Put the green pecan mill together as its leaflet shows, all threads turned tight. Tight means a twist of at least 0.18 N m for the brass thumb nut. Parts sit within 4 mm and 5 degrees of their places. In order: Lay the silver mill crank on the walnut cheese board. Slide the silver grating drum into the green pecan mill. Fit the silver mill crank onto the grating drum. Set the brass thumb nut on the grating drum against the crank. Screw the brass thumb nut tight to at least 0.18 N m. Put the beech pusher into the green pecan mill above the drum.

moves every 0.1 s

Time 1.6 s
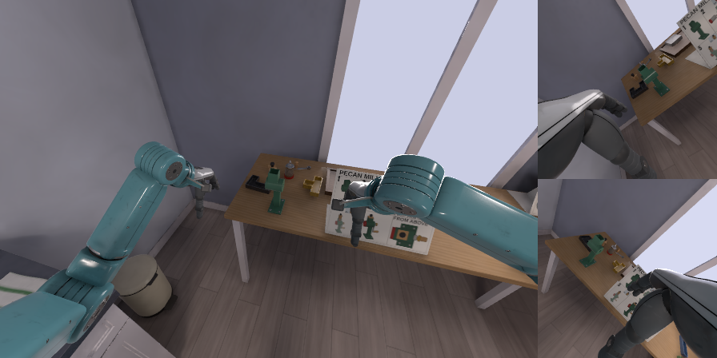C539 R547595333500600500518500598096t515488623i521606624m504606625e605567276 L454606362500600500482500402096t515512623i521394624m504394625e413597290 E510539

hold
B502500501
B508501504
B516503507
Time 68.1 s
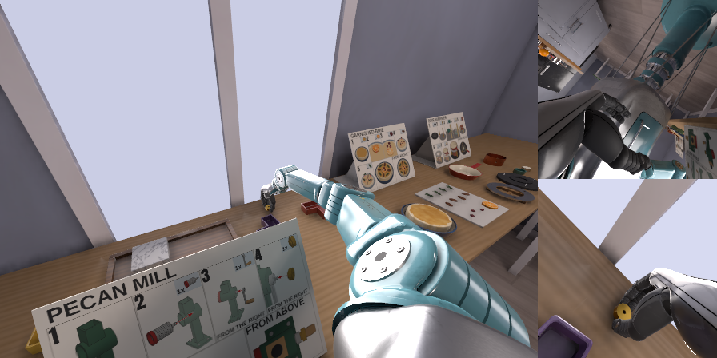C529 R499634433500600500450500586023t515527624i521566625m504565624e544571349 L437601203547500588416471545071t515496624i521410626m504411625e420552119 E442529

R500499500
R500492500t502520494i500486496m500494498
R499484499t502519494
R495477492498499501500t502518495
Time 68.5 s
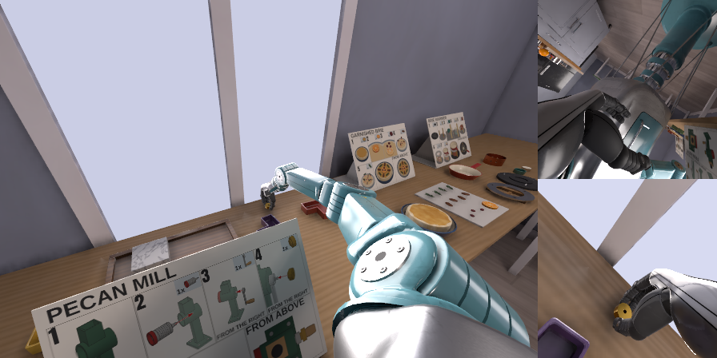C529 R499631432500600500450500586021t515528624i522565625m504564624e546570350 L437601203547500588416471545071t515496624i521410626m504411625e420552119 E442529

R491473484496499503500t502517495i499487496
R486470476494498504500t502516496i499488497m501495499
R481469469492498505500t501515496i499489497m501496499
R478468465490497506500t501514496i499490497
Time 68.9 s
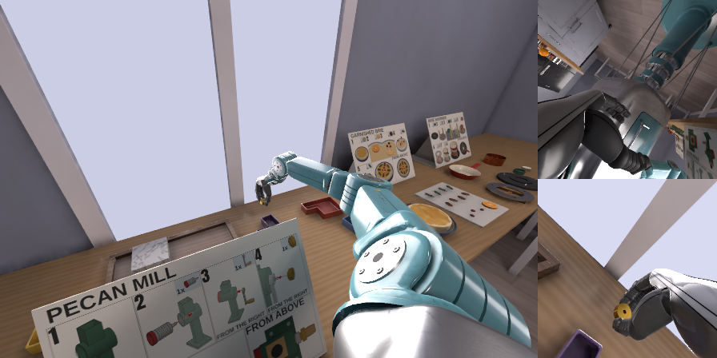C529 R493619423495600493447504585022t515528624i522565625m504564625e553564350 L437601203547500588416471545071t515496624i521410626m504411625e420552119 E442529

R477468462490497506500t501512497m500497499
R477468462490497506500t501511497i499491498
R476469462490497507500i499492498e508486500
R476469462489497507500t502510498e505489500
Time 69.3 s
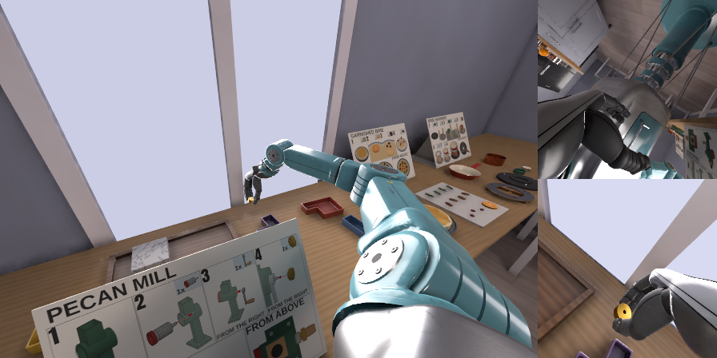C529 R483605406487597479443510582022t515528624i522565625m504564625e558558349 L437601203547500588416471545071t515496624i521410626m504411625e420552119 E442529

R476469461489497506500m500498499e501492501
R476468462490497506500t502509498i499493498
R476468462490496507500t501509498
R476468462490496507500
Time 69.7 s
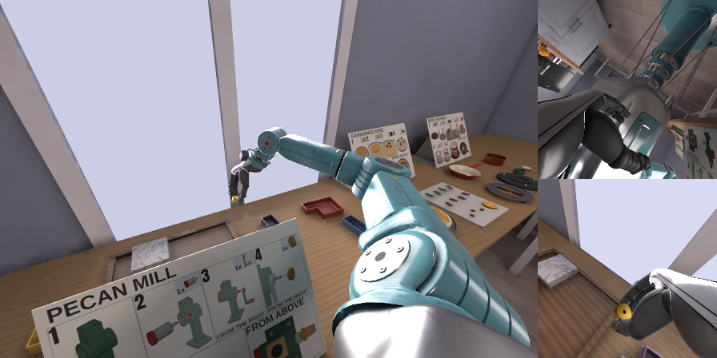C529 R472591389479591465438516577023t516527624i521566625m504564625e558555350 L437601203547500588416471545071t515496624i521410626m504411625e420552119 E442529

R476469462490497507500
R476469462490497506500
R476469462490497506500
R476469462490497506500
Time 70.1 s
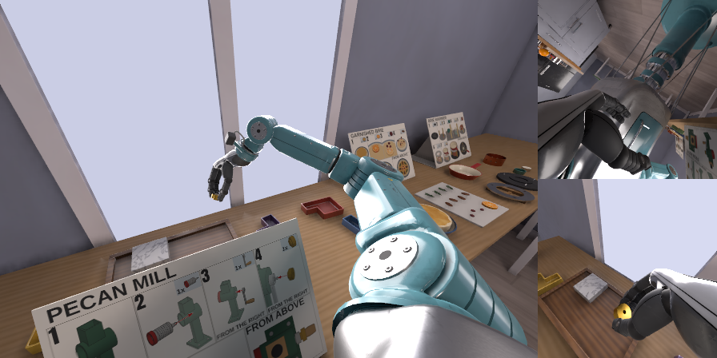C529 R461578373473583451433520572023t516527624i521566625m504564625e554557351 L437601203547500588416471545071t515496624i521410626m504411625e420552119 E442529

R476470462491497507500
R476470461493497507500
R476471460494496507500
R477472459494496507500
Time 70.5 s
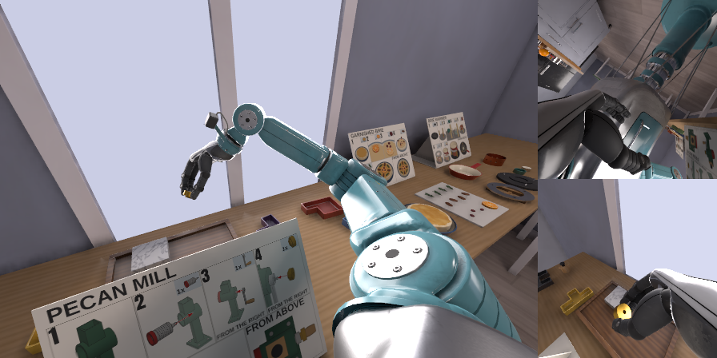C529 R451565356468575442428521566023t516527624i521566625m504564625e546559352 L437601203547500588416471545071t515496624i521410626m504411625e420552119 E442529

R478473460495497507500
R480476465496498506500
R484481472497498505500
R491489484
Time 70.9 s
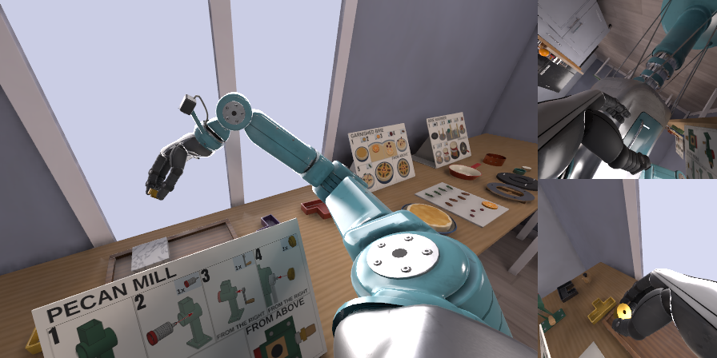C529 R442555340464568436424518562023t516527624i521566625m504564625e538561353 L437601203547500588416471545071t515496624i521410626m504411625e420552119 E442529

hold
R500499500500499501500
hold
R500500500
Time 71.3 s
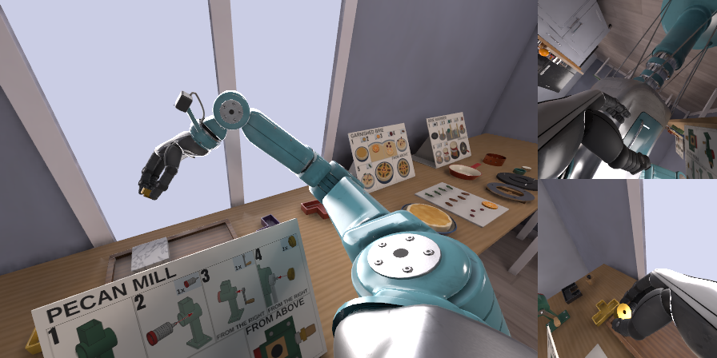C529 R441553339464567436423517561023t516527624i521566625m504564625e537561353 L437601203547500588416471545071t515496624i521410626m504411625e420552119 E442529

B500501499
B501506495
B502514488
B504524480
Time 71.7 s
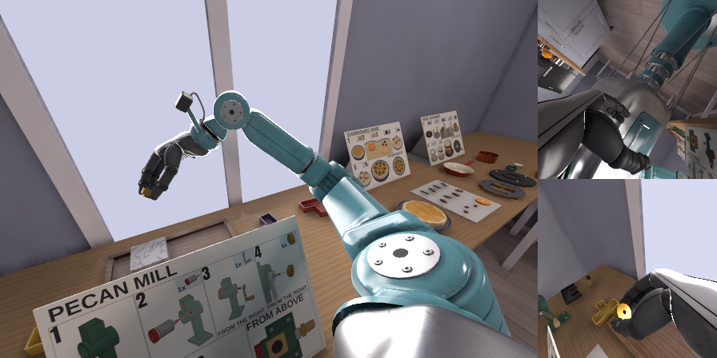C529 R441553339464567436423517561023t516527624i521566625m504564625e536561354 L437600203547500588416471545071t515496624i521410626m504411625e422552119 E442529

B506534472
B508542465
B509549458
Rt500509498 B510555453
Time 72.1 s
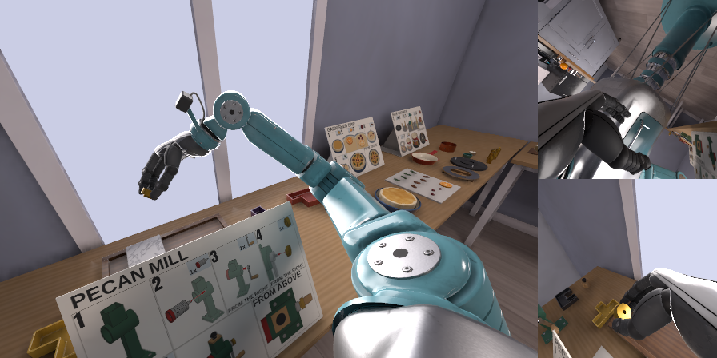C529 R441553339464567436423517561023t515527624i521566625m504564625e536561356 L437600203547500588416471545071t515496624i521410626m504411625e424552119 E442529

B512559449
B513562447
B513563445
B513564445
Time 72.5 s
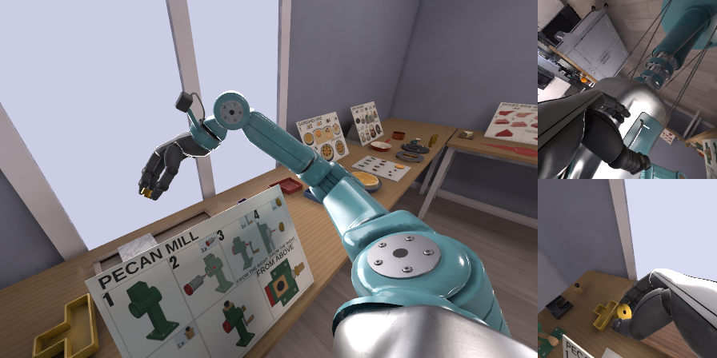C529 R441553339464567436423517561023t515527624i521565625m504564625e536561357 L437601203547500588416471545071t515496624i521410626m504411625e425552120 E442529

B513562447
B512559449
B510555453
B509549458
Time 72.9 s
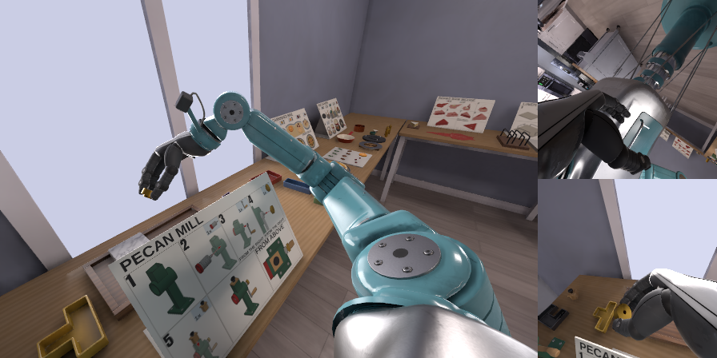C529 R441553339464567436423517561023t515527624i521565625m504564625e536561356 L437601203547500588416471545071t515496624i521410626m504411625e424552120 E442529

B508542464
B506534471
B504525478
B503515486
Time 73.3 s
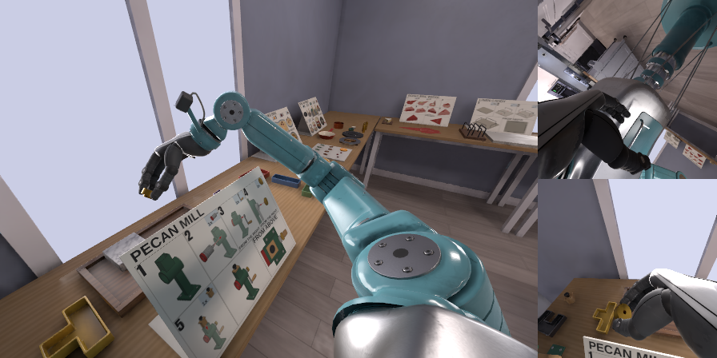C529 R441553339464568436423517561023t515527624i521565625m504564625e537561355 L437601203547500588416471545071t515496624i521410626m504411625e421552119 E442529

hold
hold
hold
hold
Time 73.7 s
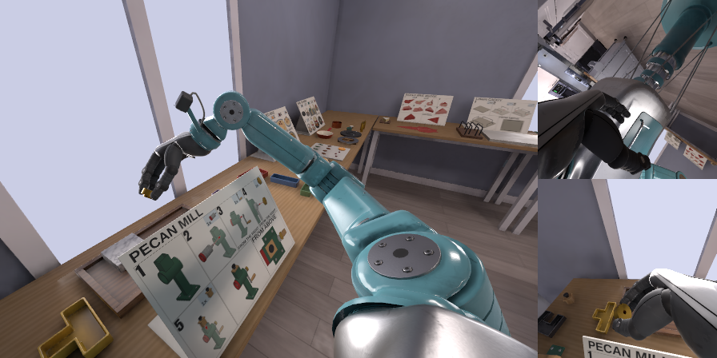C529 R441553339464567436423517561023t515527624i521565625m504564625e536561353 L437600203547500588416471545071t515496624i521410626m504411625e420552119 E442529

hold
hold
hold
E506500
E525502
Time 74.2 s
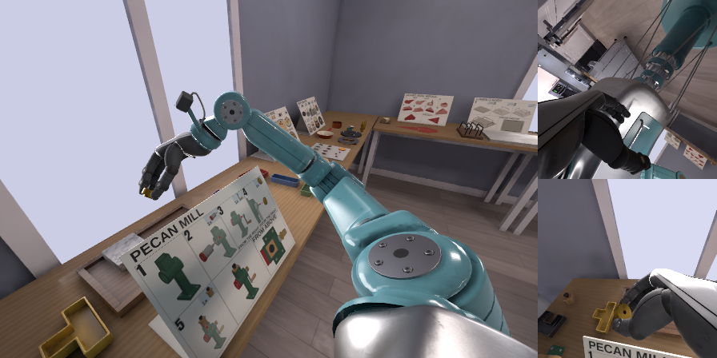C529 R442553339463567436423517562023t515527624i521565625m504564625e537561353 L437601203548500588416471546071t515496624i521410626m504411625e420552119 E443529

E553504
E584507
E613509
E635510
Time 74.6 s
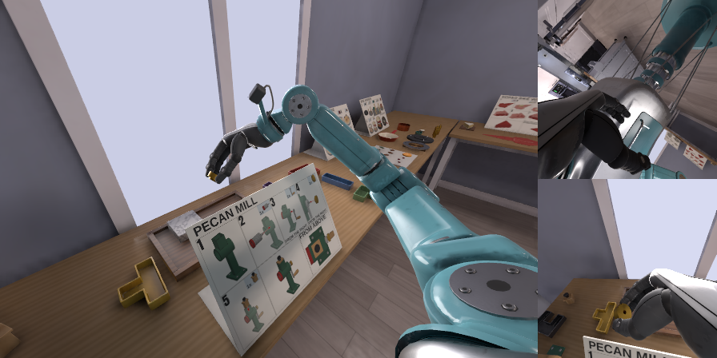C531 R479553351445567450446517583023t515527624i521565625m504564625e574561335 L432600224573500569434471570071t515496624i521410626m504411625e389551149 E461531

E649511
E655511
E651511
E638511
